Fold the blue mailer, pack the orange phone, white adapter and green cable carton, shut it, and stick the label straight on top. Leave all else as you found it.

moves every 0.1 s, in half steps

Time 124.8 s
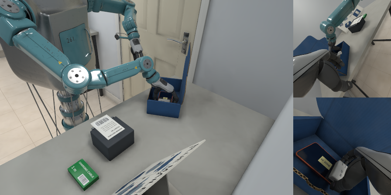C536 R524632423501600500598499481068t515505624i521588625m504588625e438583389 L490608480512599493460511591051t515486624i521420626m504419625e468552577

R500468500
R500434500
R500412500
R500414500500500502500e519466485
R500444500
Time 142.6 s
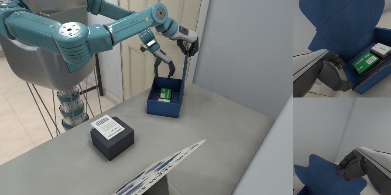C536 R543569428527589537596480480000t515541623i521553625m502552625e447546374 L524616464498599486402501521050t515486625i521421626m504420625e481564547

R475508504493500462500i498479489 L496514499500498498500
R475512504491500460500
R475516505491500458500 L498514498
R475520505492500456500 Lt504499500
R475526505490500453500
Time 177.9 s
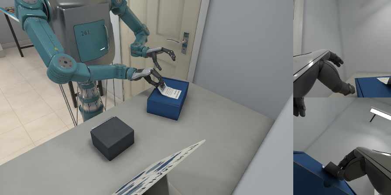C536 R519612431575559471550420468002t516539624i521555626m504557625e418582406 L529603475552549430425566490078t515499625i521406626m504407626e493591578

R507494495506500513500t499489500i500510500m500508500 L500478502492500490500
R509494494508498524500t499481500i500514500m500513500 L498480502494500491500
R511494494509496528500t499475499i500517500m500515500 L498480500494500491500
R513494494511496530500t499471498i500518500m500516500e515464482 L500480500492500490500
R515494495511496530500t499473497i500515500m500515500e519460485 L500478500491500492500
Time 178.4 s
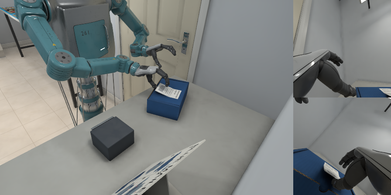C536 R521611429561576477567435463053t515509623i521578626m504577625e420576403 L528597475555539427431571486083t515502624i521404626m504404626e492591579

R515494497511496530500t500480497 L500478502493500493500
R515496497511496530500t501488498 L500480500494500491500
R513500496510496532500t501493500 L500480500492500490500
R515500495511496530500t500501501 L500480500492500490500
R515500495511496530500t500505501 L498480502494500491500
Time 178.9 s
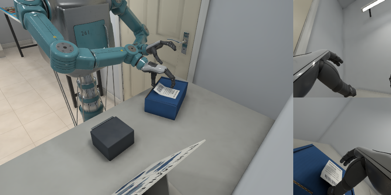C536 R524611429541590486582457461075t515494622i521584625m504584625e426567402 L529592475558531424436575481083t515502624i521404626m504404626e492591579

R515502495511496530500t500508501 L498480502494500491500
R515502495511496530500t500509500 L500480500492500490500e507498497
R516506493511496530500t500508500 L500480500492500490500
R515508495509496530500e533468520 L500482500493500493500
R515510495509498530500t499504501 L500488500
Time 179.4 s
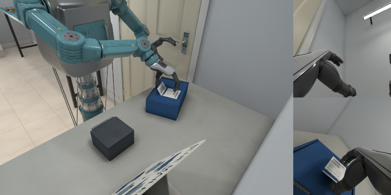C536 R527613428512599496592488462063t515506622i521584625m504584625e433559405 L528586475560521423443578476083t515502624i521404626m504404626e493591578

R513508496511498530500t499503501
R511512496511496530500t500504501
R509514498509496528500t500504500
R506508501509498520500t500502501
R502504500506500513500
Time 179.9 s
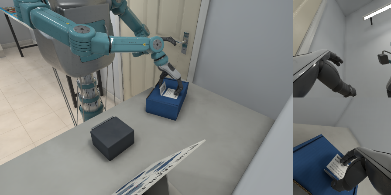C536 R528615428488599505592513464060t515509624i521584625m504584625e441555414 L528586475560520423443578476083t515502624i521404626m504404626e493591578

R500506498504500511500
R498508500502500511500t500498501i499503500m500502501
R496510501t500492500i499509500m500508500
R491510502t500487500i499517499m500513500
R490510500t501488500i500519499m500516500
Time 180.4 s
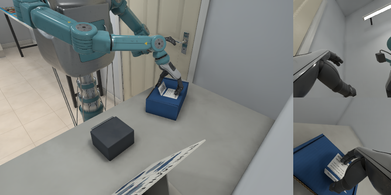C536 R527614428484599506592517465077t515500624i520591626m504592625e442554416 L528585475560520423443578476083t515502624i521404626m504404626e493591578

R492512499i500519498m500514500
R494512499i500514497m500511499
R492512501500502502500i500505499
R492512501i500495501m500511500
R492510501502500500500i500492502
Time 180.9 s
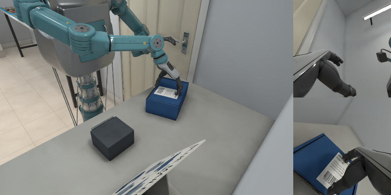C536 R526614429485599506592516464091t515495624i521603625m504599624e441555414 L528585475560520423443578476083t515502624i521404626m504404626e493591578

R492510501
R492512501i501497500
R494512501500500502500
Rt500502500i500497500m500500501
R496508499500500500500t500508500i500493500m500491501
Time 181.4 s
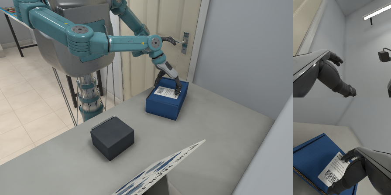C536 R525614429487599505592514465088t516496625i521597625m504602625e440555412 L528586475560520423443578476083t515502624i521404626m504404626e493591578

R496506499500500498500t500511500i500487500m500487501
R494502501498502498500t499511499i500487500
R494498501499502496500t499511500i500487500m500488500
R496494501499500494500t500510500i500494500m500488500
R498494502499500494500t500505500i500496500m500490500
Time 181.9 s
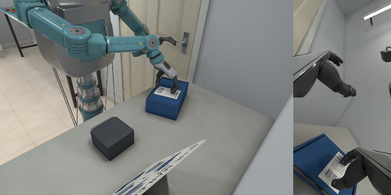C536 R524614429491600504593510464053t515513625i521580625m504582625e438556410 L528586475560520423443578476083t515502624i521404626m504404626e493591578

R498498500497500493500t500503500m500495500e494494489
R500502500497500493500t500502500i500497500m500499500
R500504500498500491500t501511499i500491499m500497499
R498506502498500491500t500501500i500499500m500499500
R498506500496500491500i500502500
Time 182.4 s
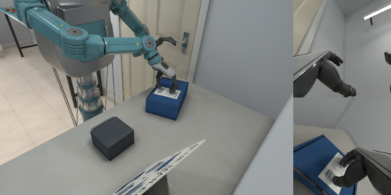C536 R524615429498600501593503464041t516520624i521574625m504578625e436556407 L528586475560520423443578476083t515502624i521404626m504404626e493591578

R500506500496500491500
R500514500
R500520500
R500514500
hold
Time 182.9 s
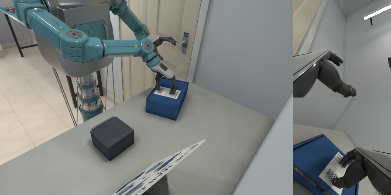C536 R524617429502600499593498464047t515516624i521577625m504578625e435558407 L528585475560520423443578476083t515502624i521404626m504404626e493591578

R502496500i500501501
R509484498
R531484487
R546496482
R535512486
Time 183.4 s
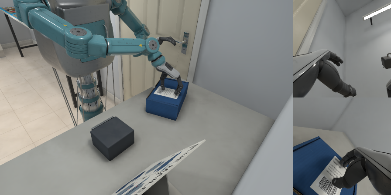C536 R531615427501600500593499464048t515516624i521578626m504579625e438557410 L528586475560520423443578476083t515502624i521404626m504404626e493591578

R515522495
R502516498
R498508500i500501500
R496488501
R490464500t500498500i500504500m500502500
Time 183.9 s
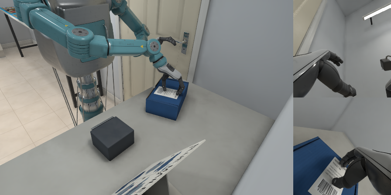C536 R531615427502600499593498464048t515516624i521578626m504579625e439557412 L528586475560521423443578476083t515502624i521404626m504404626e493591578

R471436493500498498500t500492500i500509500m500508500e480464456
R446428484497496495500t500487500i500513500m500513500
R421444465494492489500t500484500i500514500m500515500
R403466452491488482500t500489500
R394478444491486480500
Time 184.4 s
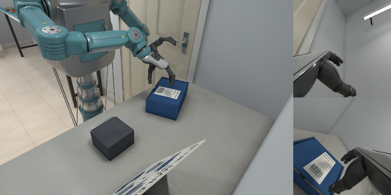C536 R514601418513599495595486470082t515498625i521595626m504595625e424551394 L528586475560520423443578476083t515502624i521404626m504404626e493591578

R392482444490486478500e374498422
R392482444490484478500
R400484447491486480500
R435490466494490489500
hold
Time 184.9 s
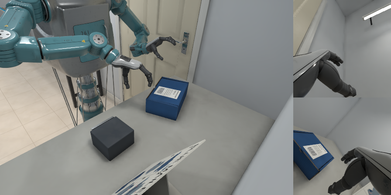C536 R493597406529595490594469482083t515498625i521595626m504596625e393551379 L528585475560520423443578476083t515502624i521404626m504404626e493591578

R498500500
hold
hold
hold
hold
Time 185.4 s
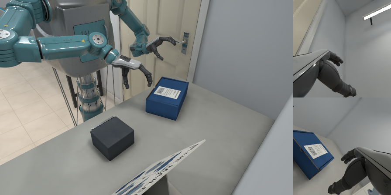C536 R493597407529595490594470482083t515498625i521595626m504596625e393551379 L528586475560520423443578476083t515502624i521404626m504404626e493591578

L498500500
hold
hold
hold
hold
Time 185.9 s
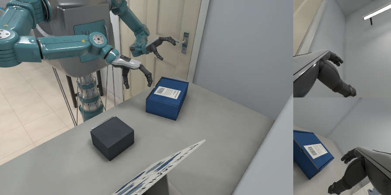C536 R493597407529595490594470482083t515498625i521595626m504596625e393551379 L528586475560520423443578476083t515502624i521404626m504404626e493591578

hold
hold
hold
hold
hold
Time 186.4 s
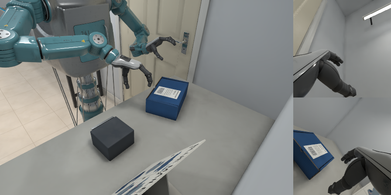C536 R493597407529595490594470482083t515498625i521595626m504596625e393551379 L528586475560520423443578476083t515502624i521404626m504404626e493591578

done
